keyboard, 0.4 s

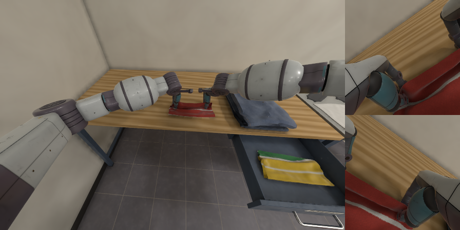R 226 509 607, 0 100 -1, 8 1 100, 0, tips 19 43 153, 25 63 154, 6 63 155. L 25 509 611, 0 100 -2, -8 -2 -100, 0, tips 21 -44 153, 35 -62 154, 5 -63 155. Base. Head 5 45. Camera 1330, 0 71 71, 100 0 0

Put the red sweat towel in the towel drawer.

R> d1 r20 s8 L> a1 r20 s6
